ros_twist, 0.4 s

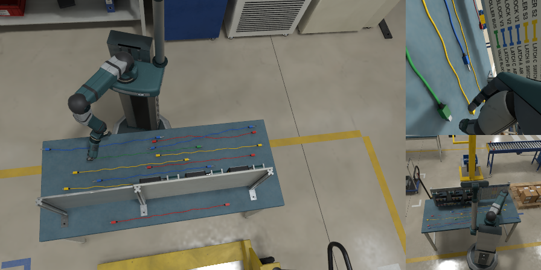R 468 -179 946, 13 -53 -84, 97 25 0, 9, tips 15 30 124, 15 64 125, 6 43 74. Base. Camera 970 397 2802, -38 5 -92, -13 98 11

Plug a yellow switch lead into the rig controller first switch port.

twist: {linear: {x: 0.000, y: 0.005, z: -0.012}, angular: {x: 0.00, y: 0.00, z: 0.00}}
gripper: {position: 0.008}
thumb: {thumb_x: 0.000, thumb_y: 0.000, thumb_z: 0.000}
index: {index_x: 0.000, index_y: 0.000, index_z: 0.000}
middle: {middle_x: 0.000, middle_y: 0.000, middle_z: 0.000}
cmd_vel: {linear: {x: 0.000, y: 0.000}, angular: {z: 0.000}}
